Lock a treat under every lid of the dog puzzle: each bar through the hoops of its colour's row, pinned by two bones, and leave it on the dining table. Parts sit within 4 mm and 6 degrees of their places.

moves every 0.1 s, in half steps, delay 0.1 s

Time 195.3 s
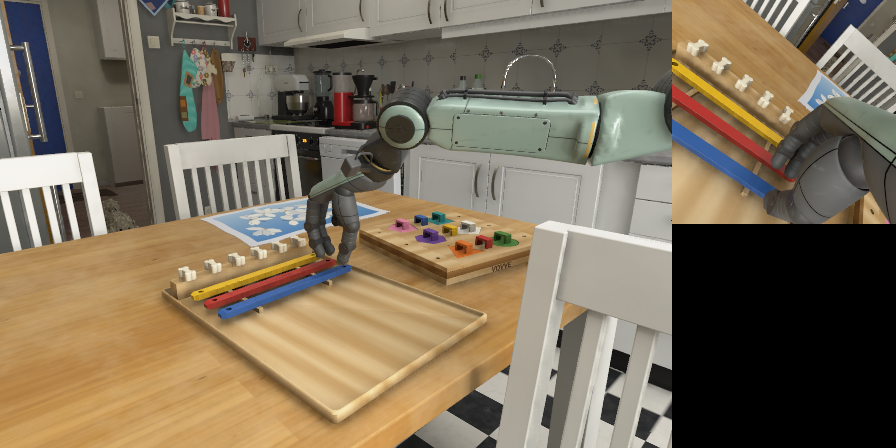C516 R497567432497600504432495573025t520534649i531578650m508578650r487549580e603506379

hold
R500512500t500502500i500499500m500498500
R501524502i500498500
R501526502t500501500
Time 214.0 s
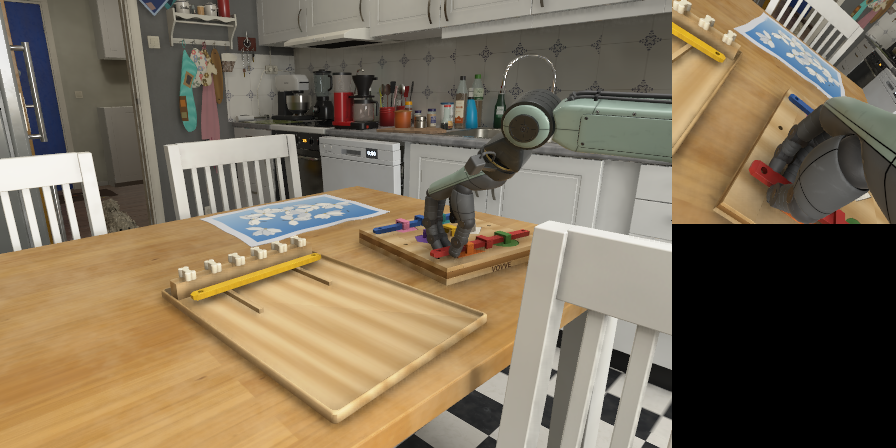C516 R548568441499600504449495586012t519540649i531571650m508571650r486551567e636508361

Rt500499500i500501500m500501500
hold
Rt500500499i500501499m500501499
Rt500499500i500501500
Rt500496500i500504500m500504500
Rt500495500i500504500
Ri500502500
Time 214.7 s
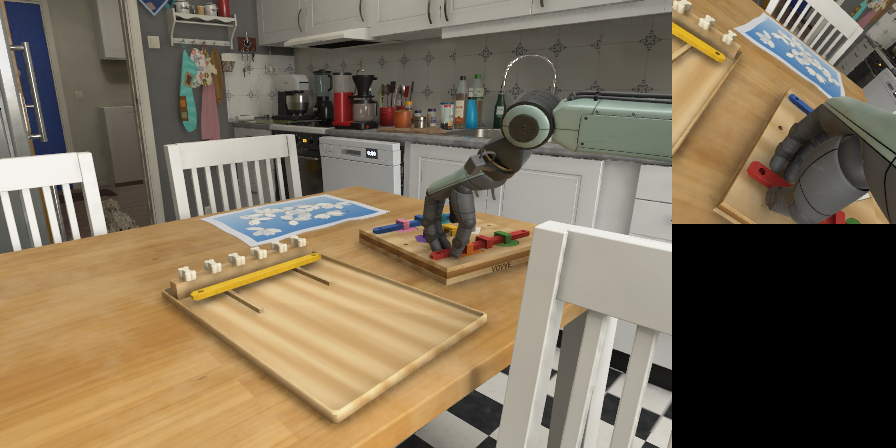C516 R548568441499600504449496586018t519537649i531574650m508575650r486551567e636508361

Rt500497500
R499490498
R497468499
R479458496498494501500t500501500r500498505
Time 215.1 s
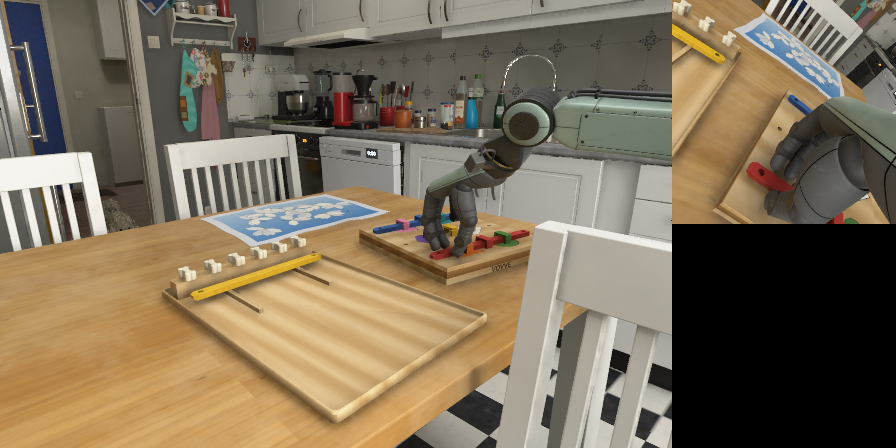C516 R548565440499600505449495586023t519534648i531576650m508576650r486551567e636508361

R443466489497484503500i500501500r501497508
R414478486495478504500t500502500r501498509
R403490484493476505500r500499507
R403496484493474505500r500500504
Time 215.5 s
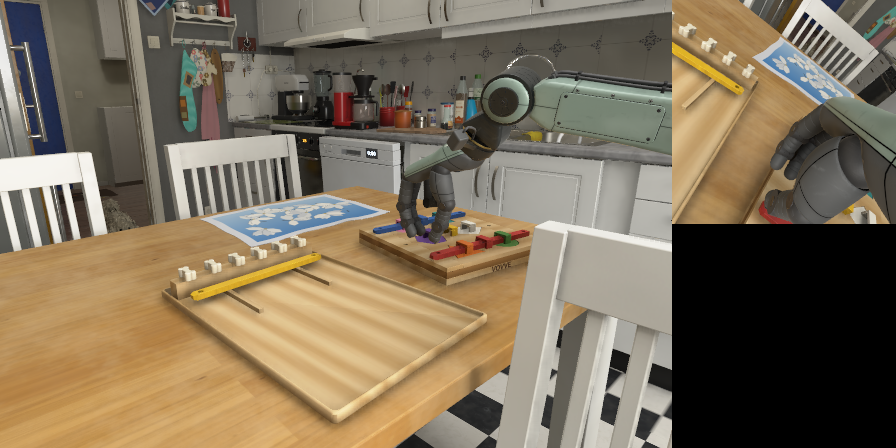C516 R531560437496600501437497577022t519535648i531576650m508576650r487548577e627509368

R404498483493474505500r500500502
R403498484492474506500r500500501
R403500484492474506500
R400500483493474505500
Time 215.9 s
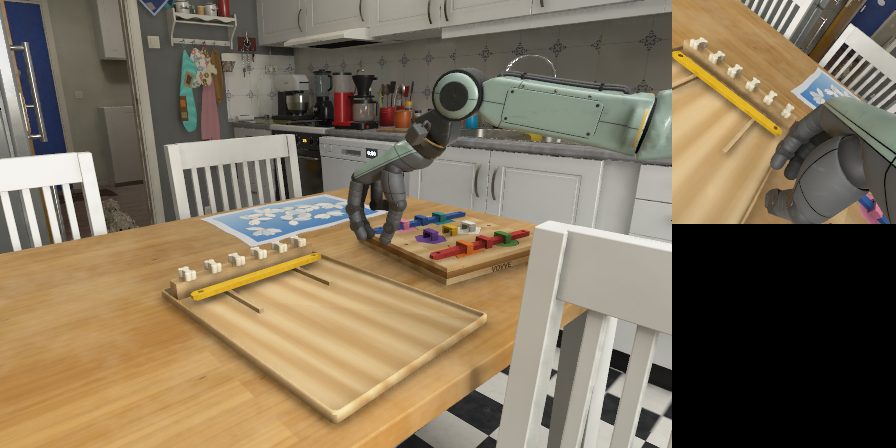C516 R512560434494600495424498565022t519536648i531577650m508576650r486548579e617509375

R400500483493474505500
R400498483492474506500
R403500484492474506500
R403500484493474505500
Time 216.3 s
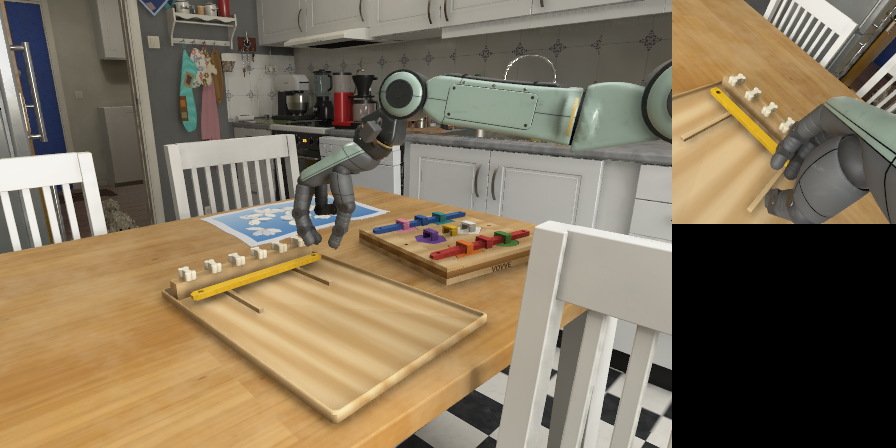C516 R490560429493599488413499549022t519536648i531577650m508576650r486548579e601505383

R400502483493474503500
R407508484493476503500
R421512487494480502500
R435516490494484502500
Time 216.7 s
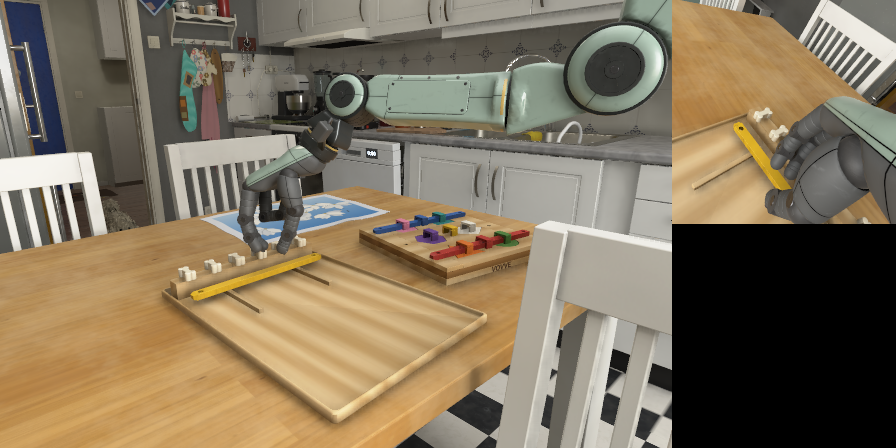C516 R467561425495598481404501529022t519536648i531577650m508576650r486548579e577495394

R454522493497488503500
R472526496499492503500
R487518499
R497506503
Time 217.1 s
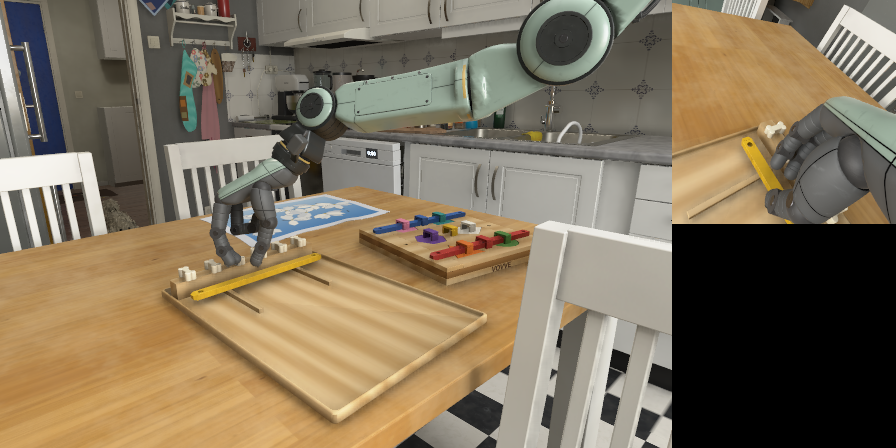C516 R460566424496598479403500522022t519536648i531577650m508576650r486548579e568488397

hold
R502500499
R501502497
R500512500
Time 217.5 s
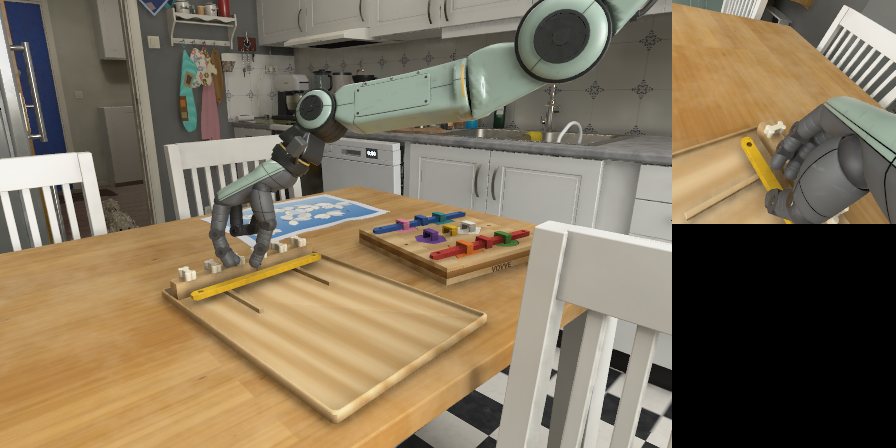C516 R460566424495598479403500523022t519536648i531577650m508576650r486548579e568488398

R500524500
R500524500
R502518499
R500508500
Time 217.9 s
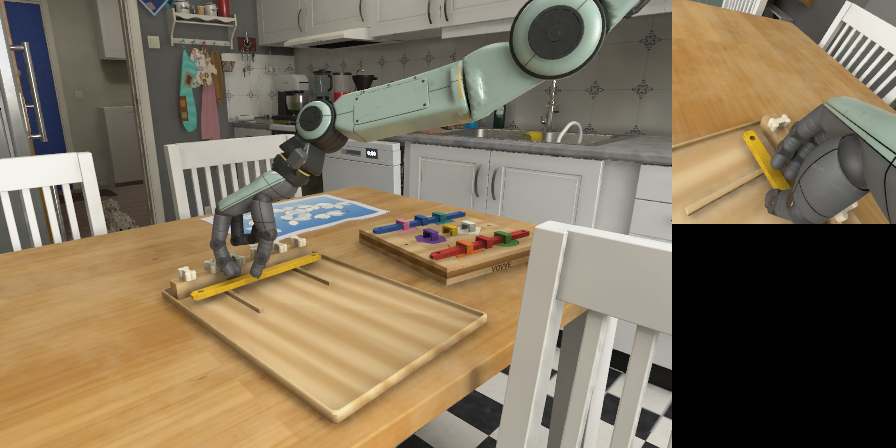C516 R460570424495598479403500523022t519536648i531577650m508576650r486548579e566487398

R500502500
Rm500501500
hold
hold
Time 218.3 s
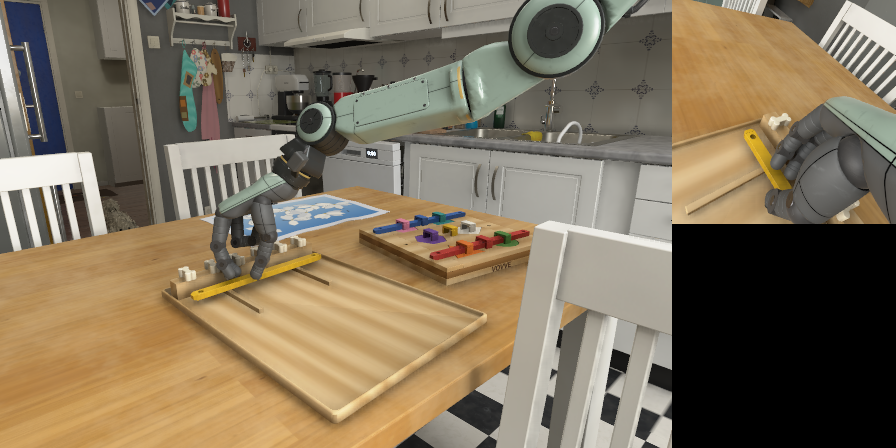C516 R460571424495598479403500523022t519536648i531577650m508576650r486548579e566486398

R503502497
R506504493
R509504490
R511504489
